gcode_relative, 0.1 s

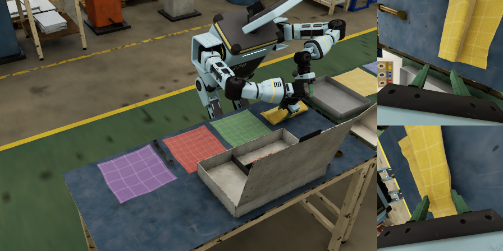R 480 -23 40, -39 9 -92, 92 0 -39, 53. L 461 160 79, 47 -9 -88, -88 2 -48, 52. Base. Camera 1695 -1349 1272, -68 41 -61, 52 85 -1

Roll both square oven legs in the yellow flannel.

T1 G91 G1 X-0.6 Y0.1 Z-1.7 A-0.2 B-3.3 C0.2 S43.4
T2 G91 G1 X0.0 Y-0.9 Z1.2 A0.1 B2.7 C0.0 S51.8
